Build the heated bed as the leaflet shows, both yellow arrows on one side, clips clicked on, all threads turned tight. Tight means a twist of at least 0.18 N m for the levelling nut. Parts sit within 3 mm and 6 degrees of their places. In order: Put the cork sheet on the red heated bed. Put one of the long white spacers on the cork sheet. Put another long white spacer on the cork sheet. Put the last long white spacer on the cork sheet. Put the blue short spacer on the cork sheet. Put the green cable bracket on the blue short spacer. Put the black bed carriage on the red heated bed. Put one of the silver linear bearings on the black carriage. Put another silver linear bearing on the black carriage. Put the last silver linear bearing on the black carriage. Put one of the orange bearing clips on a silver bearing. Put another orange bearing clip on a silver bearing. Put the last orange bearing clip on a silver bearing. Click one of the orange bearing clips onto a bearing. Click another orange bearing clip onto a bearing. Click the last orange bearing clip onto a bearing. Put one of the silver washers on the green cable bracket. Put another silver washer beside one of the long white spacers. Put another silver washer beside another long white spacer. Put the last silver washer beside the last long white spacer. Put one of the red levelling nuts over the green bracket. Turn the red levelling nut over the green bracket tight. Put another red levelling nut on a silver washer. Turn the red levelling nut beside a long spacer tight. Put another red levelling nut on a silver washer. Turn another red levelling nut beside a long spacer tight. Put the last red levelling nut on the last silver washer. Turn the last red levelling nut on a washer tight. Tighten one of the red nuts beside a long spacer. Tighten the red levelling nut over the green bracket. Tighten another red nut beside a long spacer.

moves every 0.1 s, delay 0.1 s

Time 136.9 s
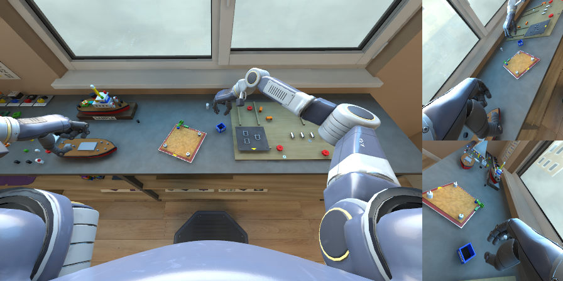C558 R511632376497600501407497537022t515528624i524565626m506565626r490541566l478539559e586575308 L394599310500600500452500412021t517478607i517428608m506457574r490460566l479461560e382591225 E500557

hold
hold
hold
hold
hold
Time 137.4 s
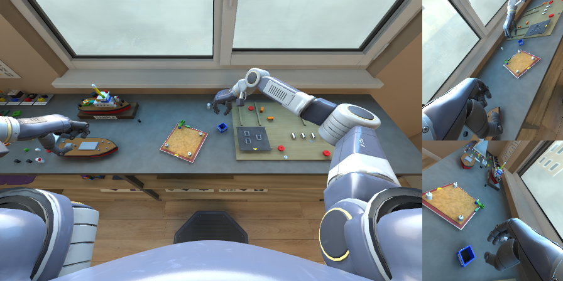C558 R512632376497600501407497537022t515528624i524565626m506565626r490541566l478539559e587575308 L395599310501600500452500412021t517478607i517428608m506457574r490460566l479461560e383591226 E500557

hold
hold
hold
Ri500502500
Rt499492502i499511502m500494496
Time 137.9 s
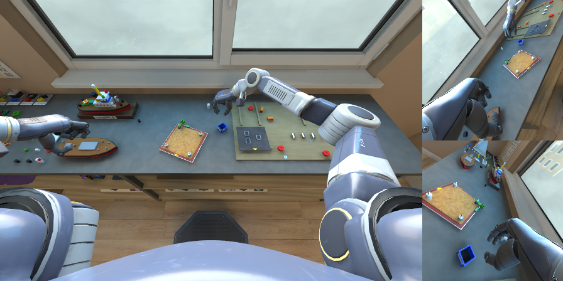C558 R512632376497600501407497537022t515528624i524565626m506565626r490541566l478539559e587575308 L395599310501600500452500412021t517478607i517428608m506457574r490460566l479461560e384591226 E500557

Rt500478502i497525502m499481478
Rt500467500i495534499m500480463
Rt501468497i495529496m499488459
Ri495517496m500496473
Ri496506498m501500487
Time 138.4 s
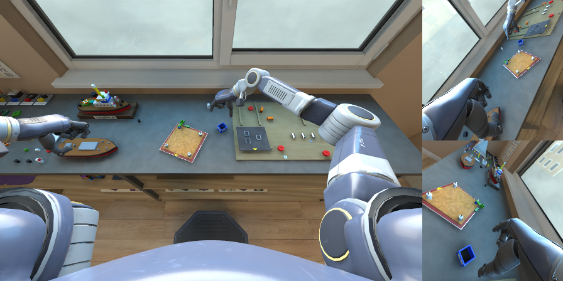C558 R512632376497600501407497537068t515491624i518604624m505544580r490541566l478539559e587575308 L395599310501600500452500412021t517478607i517428608m506457574r490460566l479461560e384591226 E500557

Rm501499494
hold
R503499498500499500500t499512502i499493502
R508499495500497500500t500516500i500489501
R514499492499495501500t500516497i500489501
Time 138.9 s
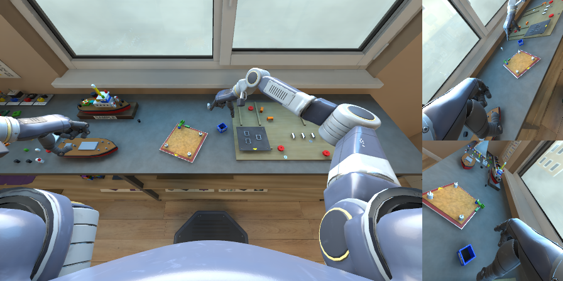C558 R513632376497600501407497536064t515494624i515602625m506543574r490541566l478539559e588575308 L395599310501600500452500412021t517478607i517428608m506457574r490460566l479461560e384591226 E500557

R519499490499495501500t500511492i500489495
R524500488499495500500t501512485i500488488
R527500485499494500500t501510486i501486483
R529499485499494500500t501511490i501489487e518501486
R530499485499495500500t500509496i501490494e517499487
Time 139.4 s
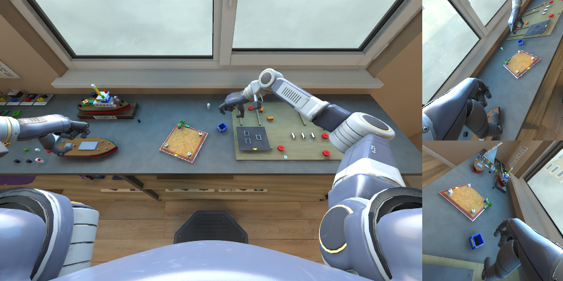C558 R525632370497600499404497527031t516515609i516579611m506543574r490541566l478539559e595577303 L395599310501600500452500412021t517478607i517428608m506457574r490460566l479461560e384591226 E500557

R529499485499495500500t500505498i499501502e516501486
R529500484499494500500t501509498i501497499m500500498r500500498l501501499e515502486
R529500484499494500500t501501500i501496499m500501500r500499500l501501501e514502486
R529500485499495500500m500500501e513501486
R529500485499495500500t500498501m500500501r500500501l500500501e512501486
